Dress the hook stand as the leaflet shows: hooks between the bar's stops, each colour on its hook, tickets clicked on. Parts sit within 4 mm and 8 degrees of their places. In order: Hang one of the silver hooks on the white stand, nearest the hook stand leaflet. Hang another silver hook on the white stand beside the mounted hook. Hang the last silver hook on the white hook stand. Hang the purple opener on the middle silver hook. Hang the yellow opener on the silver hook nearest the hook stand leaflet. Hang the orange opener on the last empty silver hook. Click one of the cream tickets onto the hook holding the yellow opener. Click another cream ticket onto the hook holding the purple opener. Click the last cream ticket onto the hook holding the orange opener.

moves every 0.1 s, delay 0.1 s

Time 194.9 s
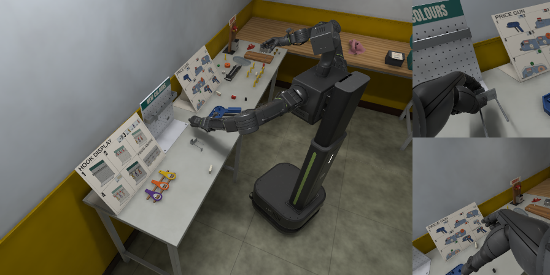C545 R589687630422554470469507595081t513490603i518589604m503590605r489590602l476588586e691675664 L486769555503587549587522456014t516457600i517430605m503431605r493472556l483471551e547696477

L486474470482515499500
L488475473481514500500
L488476477480513502500
L487477481480511505500
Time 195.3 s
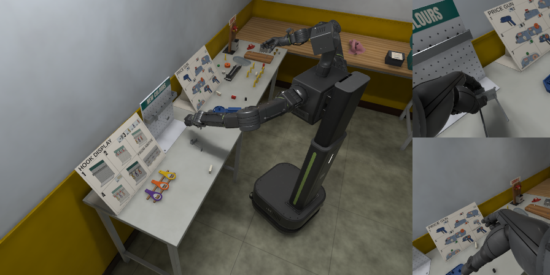C545 R589687630422554470469507595081t513490603i518589604m503590605r489590602l476588586e691675664 L481761545511595529578510438014t516457600i517430605m503431605r493472556l483471551e548691477

L486478485480508508500
L485479489481506511500
L483479492481505513500
L482477495482503515500
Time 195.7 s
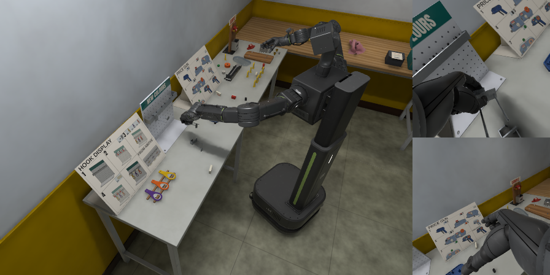C545 R589687630422554470469507595081t513490603i518589604m503590605r489590602l476588586e691675664 L476755539504600505571501430014t516457600i517430605m503432605r493472556l483471551e547687479

L481476497483502516500
L481474500483501517500
L481472503483501518500
L482471505483501518500
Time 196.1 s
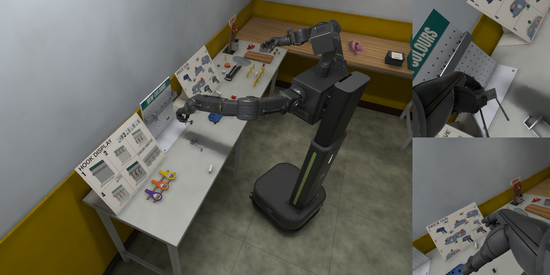C545 R589687630422554470469507595081t513490603i518589604m503590605r489590602l476588586e691675664 L468747537486598485570498428014t516457600i517430605m503432605r493472556l483471551e546679485

L483471507483501517500
L483473509483500517500
L483475510483499517500
L482478512483499517500
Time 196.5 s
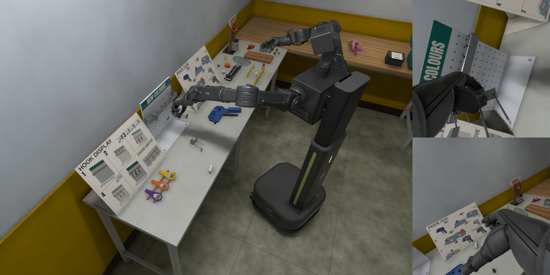C545 R589687630422554470469507595081t513490603i518589604m503590605r489590602l476588586e691675664 L461737539468588465570497429014t516457600i517430605m503432605r493472556l483471551e545670495

L481480513484498517500
L481483514485498518500
L480485515486498519500
L481487516488499519500
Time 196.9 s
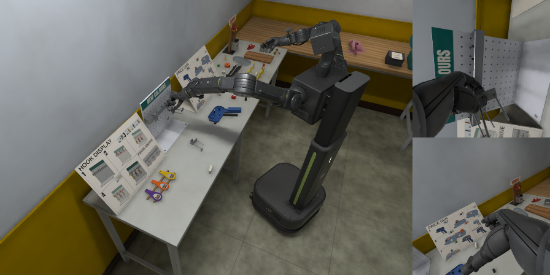C545 R589687630422554470469507595081t513490603i518589604m503590605r489590602l476588586e691675664 L454731542454572449572498431014t517457600i517430605m503432605r493472556l483471551e543666506

L483488515490499518500
L487491513493500514500
L492493509496500511500
L496496505
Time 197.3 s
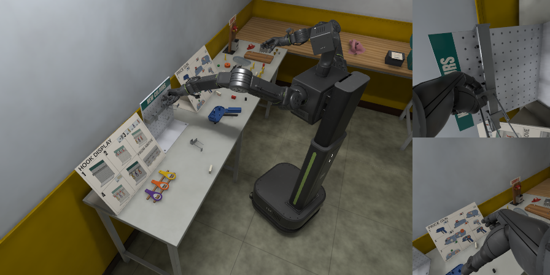C545 R589687630422554470469507595081t513490603i518589604m503590605r489590602l476588586e691675664 L447727547442556441573503432014t517457600i517430605m503432605r493472556l483471551e540667514

L499497502
hold
hold
hold
